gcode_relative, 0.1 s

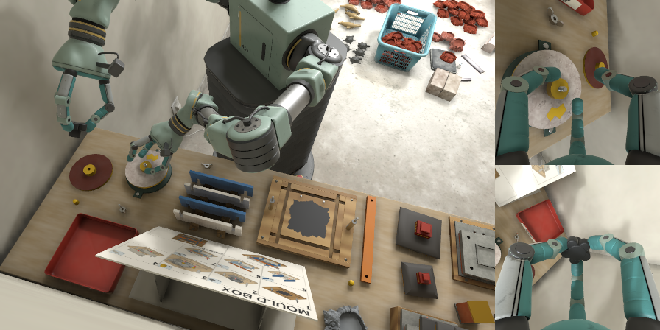R 639 145 383, 61 50 -62, 79 -34 51, 30, tips 0 -22 145, 21 12 145, -21 11 145. L 560 78 81, 81 -14 -57, 57 -10 82, 52, tips 0 34 146, 29 -17 147, -29 -17 147. Base. Camera 595 621 856, -31 -39 -86, -81 58 3

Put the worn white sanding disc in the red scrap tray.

T1 G91 G1 X0.0 Y0.0 Z0.0 A0.0 B0.0 C0.0 S15.5
T2 G91 G1 X-0.4 Y0.0 Z-5.0 A0.0 B0.0 C0.0 S52.0
